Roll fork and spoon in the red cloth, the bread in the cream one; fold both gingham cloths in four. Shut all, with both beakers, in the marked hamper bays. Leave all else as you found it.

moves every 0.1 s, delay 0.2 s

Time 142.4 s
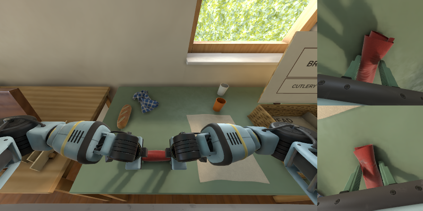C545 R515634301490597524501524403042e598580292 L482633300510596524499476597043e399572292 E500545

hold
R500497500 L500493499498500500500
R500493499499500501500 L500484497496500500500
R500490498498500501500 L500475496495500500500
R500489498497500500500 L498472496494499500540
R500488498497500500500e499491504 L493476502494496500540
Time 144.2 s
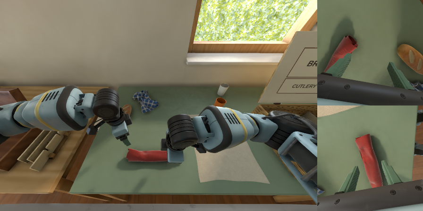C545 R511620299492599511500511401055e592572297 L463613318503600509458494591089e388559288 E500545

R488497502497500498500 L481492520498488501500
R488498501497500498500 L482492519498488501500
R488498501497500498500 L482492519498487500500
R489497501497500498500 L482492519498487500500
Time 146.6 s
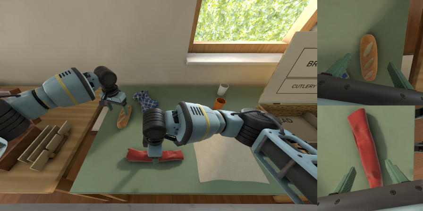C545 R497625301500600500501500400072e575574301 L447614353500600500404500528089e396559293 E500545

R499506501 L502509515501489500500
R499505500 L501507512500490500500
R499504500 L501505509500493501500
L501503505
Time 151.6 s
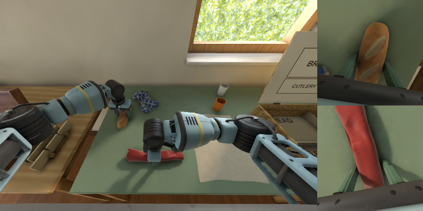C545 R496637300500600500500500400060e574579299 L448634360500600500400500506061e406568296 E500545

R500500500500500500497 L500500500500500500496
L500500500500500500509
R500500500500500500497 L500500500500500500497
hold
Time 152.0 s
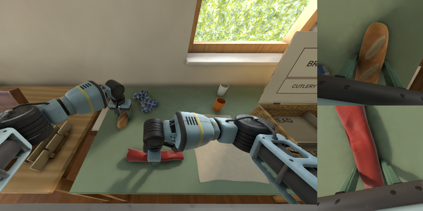C545 R496637300500600500500500400054e574579299 L448634360500600500400500506059e406568296 E500545

R500500500500500500497
hold
R500500500500500500497
hold
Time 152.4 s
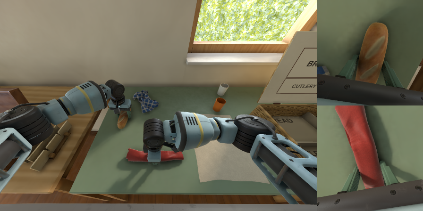C545 R496637300500600500500500400048e574579299 L448634360500600500400500506057e406568296 E500545

R500500500500500500497
hold
R500500500500500500497
hold
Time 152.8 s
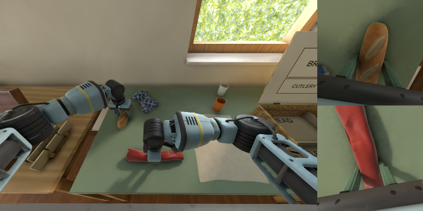C545 R496637300500600500500500400042e574579299 L448634360500600500400500506057e406568296 E500545

R500500500500500500497
hold
R500500500500500500497
hold
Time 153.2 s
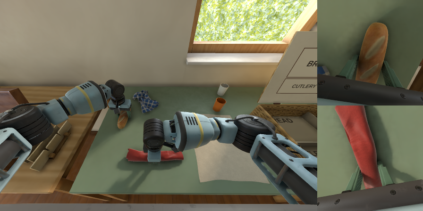C545 R496637300500600500500500400036e574579299 L448634360500600500400500506057e406568296 E500545

R500500500500500500497
hold
R500500500500500500497
hold
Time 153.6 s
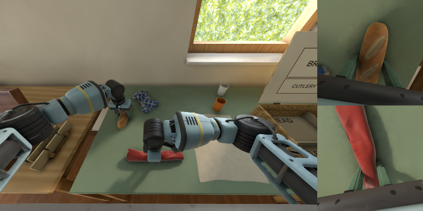C545 R496637300500600500500500400030e574579299 L448634360500600500400500506057e406568296 E500545

R500500500500500500497
hold
R500500500500500500497
hold
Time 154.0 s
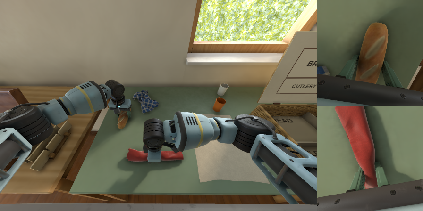C545 R496637300500600500500500400024e574579299 L448634360500600500400500506057e406568296 E500545

R500500500500500500497
hold
R500500500500500500497
hold
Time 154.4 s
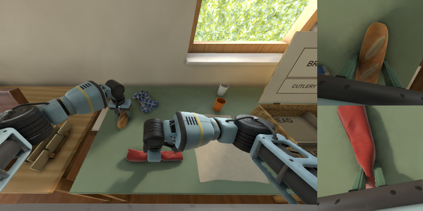C545 R496637300500600500500500400018e574579299 L448634360500600500400500506057e406568296 E500545

R500500500500500500497
hold
R500500500500500500497
hold
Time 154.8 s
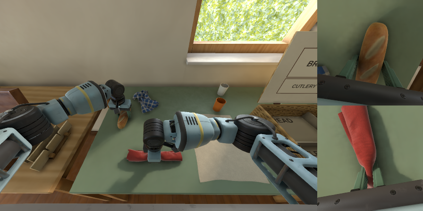C545 R496636300500600500500500400013e574579299 L448634360500600500400500506057e406568296 E500545

R500500500500500500497
hold
hold
hold
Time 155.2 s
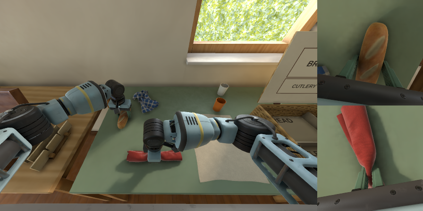C545 R496636300500600500500500400010e574579299 L448634360500600500400500506057e406568296 E500545

hold
hold
hold
hold
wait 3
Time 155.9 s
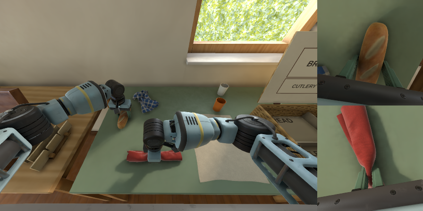C545 R496636300500600500500500400010e574579299 L448634360500600500400500506057e406568296 E500545

hold
hold
hold
hold
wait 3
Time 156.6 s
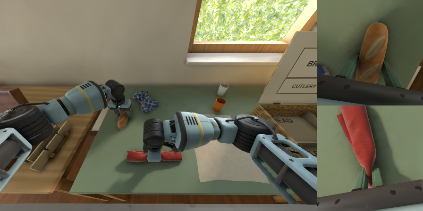C545 R496636300500600500500500400010e574579299 L448634360500600500400500506057e406568296 E500545

hold
hold
R500496500 L499494500
R500491500 L499487499
R500485500 L500480499
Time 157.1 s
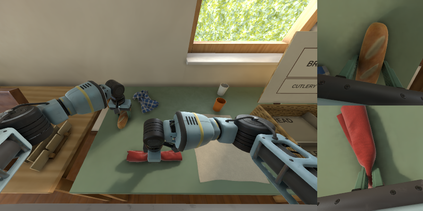C545 R496636300500600500500500400010e574579299 L448634360500600500400500506057e406568296 E500545

R501482500 L501477498
R502481500 L501477497500501499500
R504481500 L501480495500503499500
R507483499 L501485492500507500500e492490498
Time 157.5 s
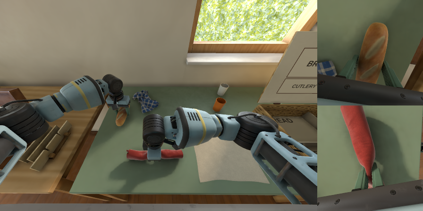C545 R496630300500600500500500400010e574577300 L448625359500600500400500506057e404565296 E500545

R510484498 L503489488500511500500
R512485498 L503492486500512500500
R513485498 L503492486499512500500
R512485498 L503491487499512500500
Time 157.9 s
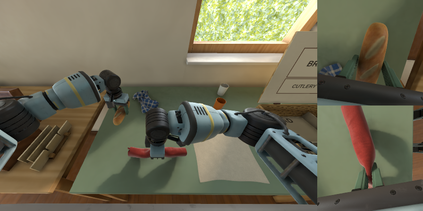C545 R500623300500600500500500400010e577574301 L449619355500600500402500518057e400561295 E500545

R512485499 L503492487500511500500
R512484498 L503492486500511500500
R512484498 L503492486500512500500
R512485498 L503491487500512500500
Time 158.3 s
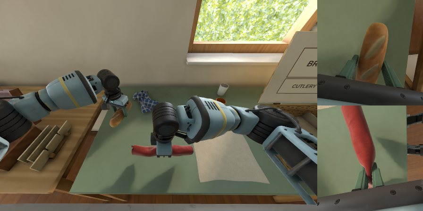C545 R505616299500600500500500400010e582570301 L450616349500600500406500535057e397560293 E500545

R512485499 L503492487500512500500
R512485498e511488500 L503492486499512500500
R512486498e512482500 L503492486499511500500
R513486498e513479499 L503492486500512500500
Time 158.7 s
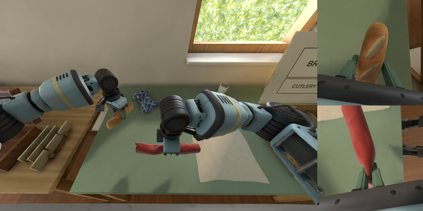C545 R510609299500600500500500400010e587567300 L451612343500600500414500552057e394558292 E500545

R514488498e514483498 L504493487500512500500
R516492497 L504496487500512500500e496496498
R518494498 L505498488500511499500
R519494498 L506499489500511499500
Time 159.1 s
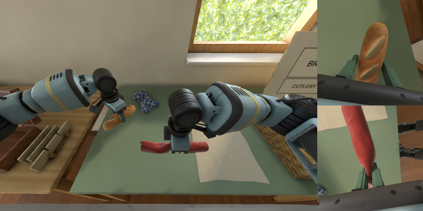C545 R516604298500600500500500400010e593559300 L453609337500600500425500566057e391557290 E500545

R519495497 L507501488499512500500
R519495497 L506500488499512500500
R518495498 L506500488500512500500
R518495497 L506500488500512500500
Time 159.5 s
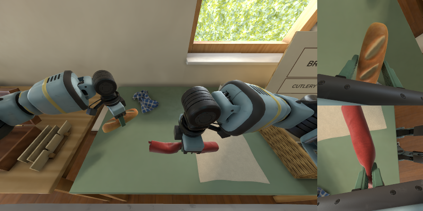C545 R524602297500600500500500400010e601558297 L455609332500600500438500578057e390556289 E500545

R518495497 L506499488500512500500
R519495497 L506499488500512500500
R519495498 L506500489500511500500
R518495498 L506500489500511500500
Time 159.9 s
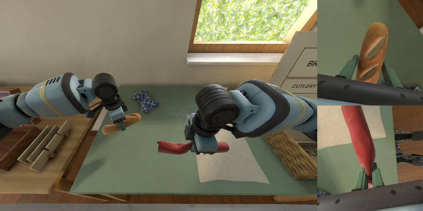C545 R532600295500600500500500400010e608557293 L458609327500600500453500588057e390557289 E500545

R518495498 L506500488499512500500
R518495497 L506500488499512500500
R518495497 L507500488500512500500
R519495497 L506499488500512500500e501497501
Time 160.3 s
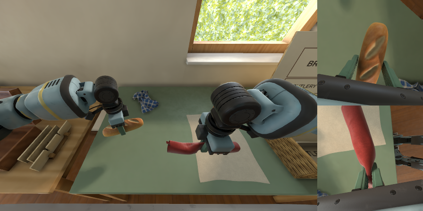C545 R541598295500600500500500400010e616556287 L460609322500600500469500595057e390557289 E500545

R519495497 L506499488500512500500e500496501
R519495498 L506499488500511500500
R518495498 L506500488500511500500
R515496498 L505500491500510500500
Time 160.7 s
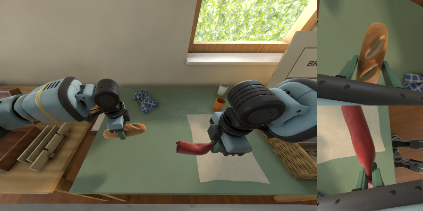C545 R549595293500600500500500400010e623554281 L463609317500600500487500599057e390556289 E500545

R511497498 L504500493500507500500
L502500496500504500500
R502499500
R500500500
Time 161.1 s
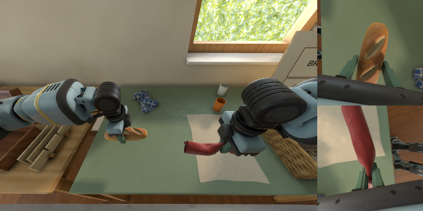C545 R555594293500600500500500400010e628553275 L465609313500600500499500600057e391556290 E500545

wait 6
B500499500
B500498500
B500496500
B500495500
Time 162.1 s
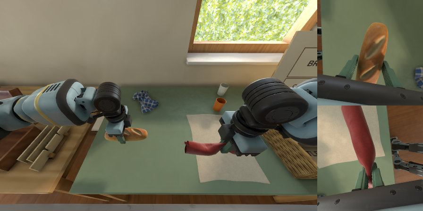C545 R555594293500600500500500400010e629553275 L465609313500600500500500600057e391556290 E500545

B500494500
B499494500
B499493500
B500492500
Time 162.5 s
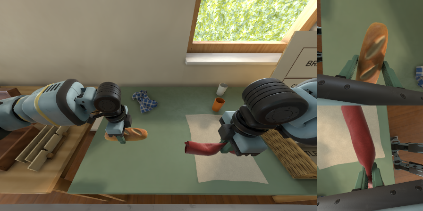C545 R555594293500600500500500400010e629553275 L465609313500600500500500600057e391556290 E500545

B500491500
B500490499
B499490499
B499490500
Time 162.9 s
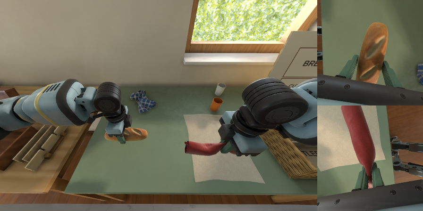C545 R555594293500600500500500400010e629553275 L465609313500600500500500600057e391556290 E500545

B499490500
B500489500
B500489500
B500489500
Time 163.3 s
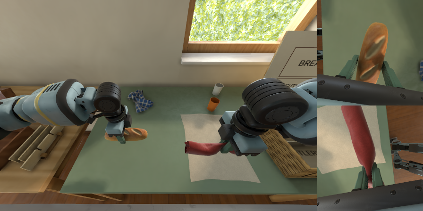C545 R555594293500600500500500400010e629553275 L465609313500600500500500600057e391556290 E500545

B499490500
B499490500
B499491500
B500492499
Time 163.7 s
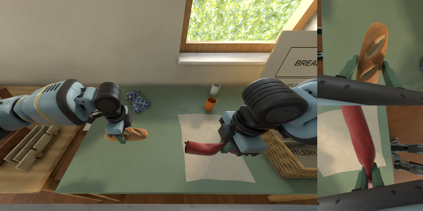C545 R555594293500600500500500400010e629553275 L465609313500600500500500600057e391556290 E500545

B500492499
B500493500
B500494500
B500495500
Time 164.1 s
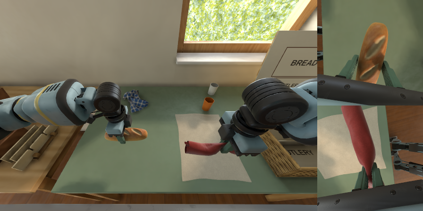C545 R555594293500600500500500400010e629553275 L465609313500600500500500600057e391556290 E500545

B500496500
B499497500
hold
hold
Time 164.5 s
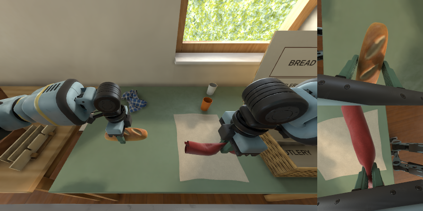C545 R555594293500600500500500400010e629553275 L465609313500600500500500600057e391556290 E500545

B500499500
B500498500
B500497500
B500496500
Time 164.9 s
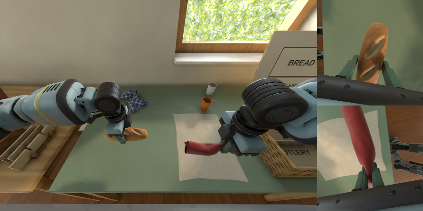C545 R555594293500600500500500400010e629553275 L465609313500600500500500600057e391556290 E500545

B500494500
B500493500
B500493500
B500492500
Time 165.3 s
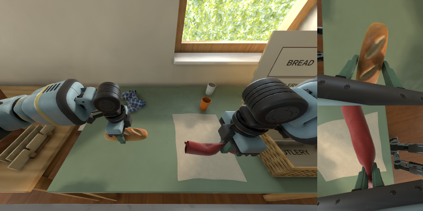C545 R555594293500600500500500400010e629553275 L465609313500600500500500600057e391556290 E500545

B499491500
B499491500
B500491500
B500490500
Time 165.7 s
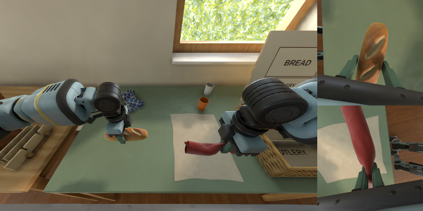C545 R555594293500600500500500400010e629553275 L465609313500600500500500600057e391556290 E500545

B499489499
B499489499
B500489500
B500490500
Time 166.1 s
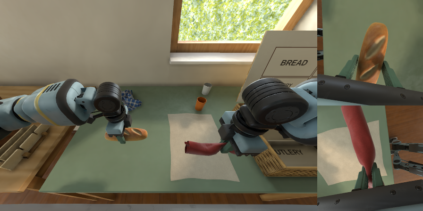C545 R555594293500600500500500400010e629553274 L465609313500600500500500600057e391556290 E500545

B500490500
B499490500
B499491500
B499491500
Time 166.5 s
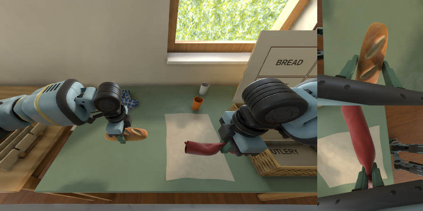C545 R555594293500600500500500400010e629553275 L465609313500600500500500600057e391556290 E500545

B500492500
B500493500
B500494500
B500495500
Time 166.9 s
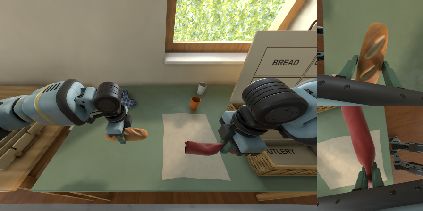C545 R555594293500600500500500400010e629553275 L465609313500600500500500600057e391556290 E500545

B500496500
hold
B500499500
hold
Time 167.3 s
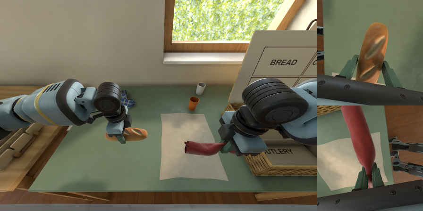C545 R555594293500600500500500400010e629553275 L465609313500600500500500600057e391556290 E500545

B500499500
B500498499
B499496499
B499495500
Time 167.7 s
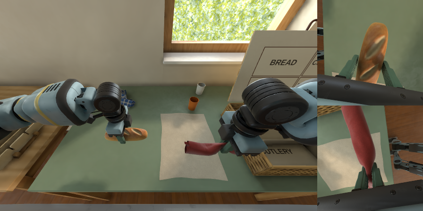C545 R555594293500600500500500400010e629553275 L465609313500600500500500600057e391556290 E500545

B500494500
B500494500
B500493500
B500492500
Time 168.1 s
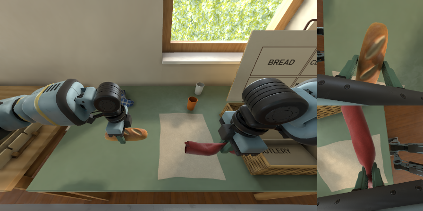C545 R555594293500600500500500400010e629553275 L465609313500600500500500600057e391556290 E500545

B499491500
B499490500
B500490500
B500490500
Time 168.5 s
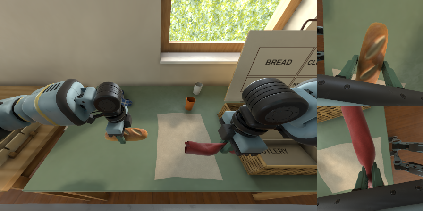C545 R555594293500600500500500400010e629553275 L465609313500600500500500600057e391556290 E500545

B499490500
B499489500
B500489499
B500489499
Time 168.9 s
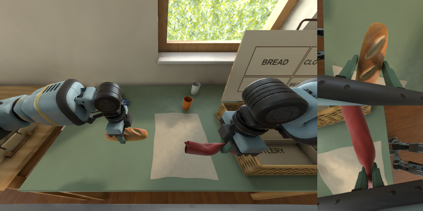C545 R555594293500600500500500400010e629553275 L465609313500600500500500600057e391556290 E500545

B499490500
B499491500
B500491500
B500492500
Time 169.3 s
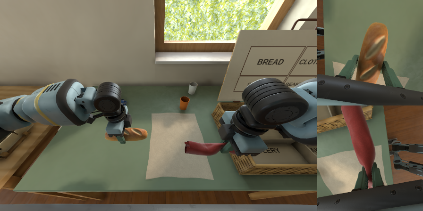C545 R555594293500600500500500400010e629553274 L465609313500600500500500600057e391556290 E500545

B500493500
B500493500
B499494500
B499496500
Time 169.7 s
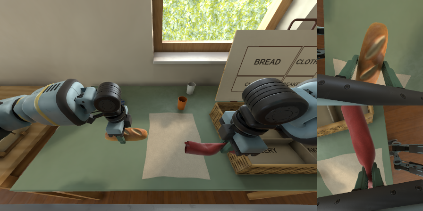C545 R555594293500600500500500400010e629553275 L465609313500600500500500600057e391556290 E500545

B500497500
hold
hold
B500499500
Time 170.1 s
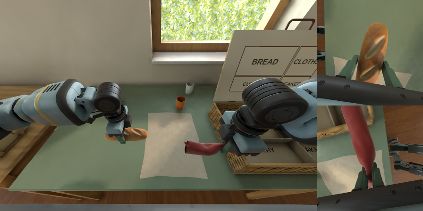C545 R555594293500600500500500400010e629553275 L465609313500600500500500600057e391556290 E500545

B500498500
B500497500
B500496499
B499494499
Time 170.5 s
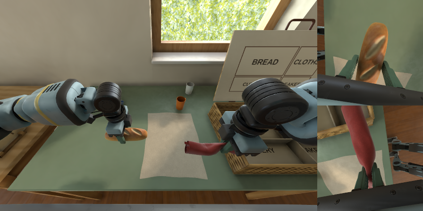C545 R555594293500600500500500400010e629553275 L465609313500600500500500600057e391556290 E500545

B499493500
B500492500
B500492500
B500491500
